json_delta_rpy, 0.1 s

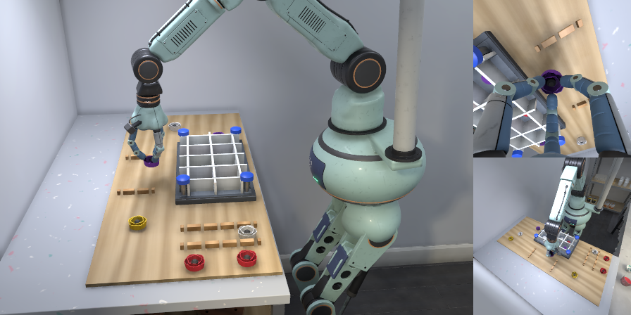R 560 61 100, 4 -4 -100, 51 -86 5, 27, tips 0 -21 146, 19 11 147, -19 11 147. Base. Camera 453 1255 685, -9 -89 -45, -99 11 0

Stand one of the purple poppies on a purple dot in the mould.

{"arm": {"position": {"x": -21.7, "y": 8.6, "z": 2.2}, "rotation": {"roll": -1.0, "pitch": -0.9, "yaw": 2.3}, "grip": 0.09}}
